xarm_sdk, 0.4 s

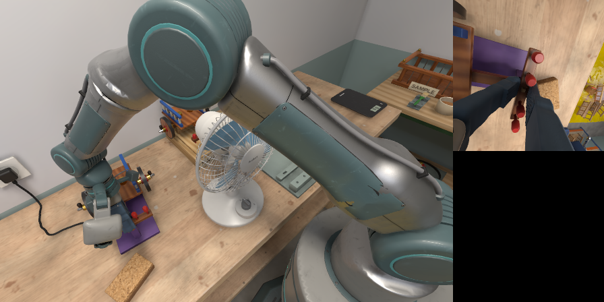R 544 276 94, -19 5 -98, -94 27 20, 17. Base. Camera 131 303 658, 49 -52 -70, -75 -66 -4
arm.set_servo_cartesian([543.7, 275.6, 94.4, 168.7, -0.5, -106.1])
arm.set_gripper_position(162)
base.move(0.0, 0.0, 0.0)

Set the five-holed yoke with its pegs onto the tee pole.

arm.set_servo_cartesian([543.0, 274.0, 94.6, 168.8, -0.6, -106.2])
arm.set_gripper_position(108)
base.move(0.0, 0.1, 0.0)
